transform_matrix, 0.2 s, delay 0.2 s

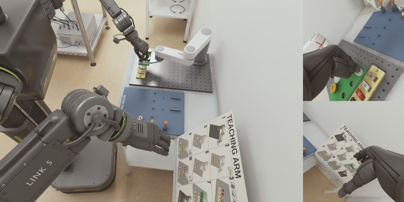R 444 -300 355, 0 0 -100, 100 0 0, 81, tips 13 -10 103, 18 89 104, 3 90 105, -11 90 102, -24 88 86. L 442 247 122, 1 0 -100, -88 48 -1, 0, tips 11 -44 100, 17 -35 102, 4 -45 103, -8 -35 49, -18 -35 44. Base. Camera 439 -487 807, 5 57 -82, 100 -5 2
right matrix: 0.002 1.000 0.003 0.444 1.000 -0.002 0.001 -0.300 0.001 0.003 -1.000 0.355; gripper: 0.081; thumb: 0.013 -0.010 0.103; index: 0.018 0.089 0.104; middle: 0.003 0.090 0.105; ring: -0.011 0.090 0.102; little: -0.024 0.088 0.086
left matrix: -0.483 -0.875 0.009 0.442 -0.875 0.483 0.000 0.247 -0.004 -0.008 -1.000 0.122; gripper: 0.000; thumb: 0.011 -0.044 0.100; index: 0.017 -0.035 0.102; middle: 0.004 -0.045 0.103; ring: -0.008 -0.035 0.049; little: -0.018 -0.035 0.044
base: 0.000 0.000 0.000

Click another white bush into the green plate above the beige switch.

right matrix: 0.002 1.000 0.003 0.443 1.000 -0.002 0.002 -0.300 0.002 0.003 -1.000 0.355
left matrix: -0.476 -0.879 -0.004 0.440 -0.879 0.476 0.001 0.249 0.001 0.004 -1.000 0.130; thumb: 0.015 -0.056 0.093; index: 0.018 -0.031 0.100; middle: 0.004 -0.040 0.100; ring: -0.008 -0.037 0.047; little: -0.018 -0.035 0.042
